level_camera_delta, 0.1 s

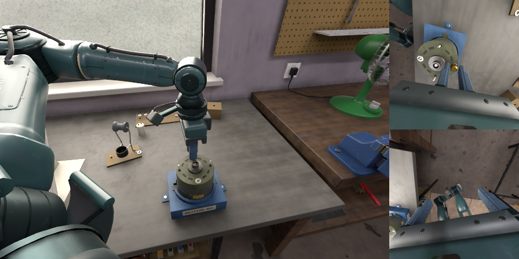R 395 240 37, 0 100 0, 57 0 -82, 110. L -7 334 336, 0 100 0, -21 0 98, 21. Base. Camera 473, 0 61 79, 100 0 0

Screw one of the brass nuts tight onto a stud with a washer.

R500500500 L500499500500441500500 B500500500
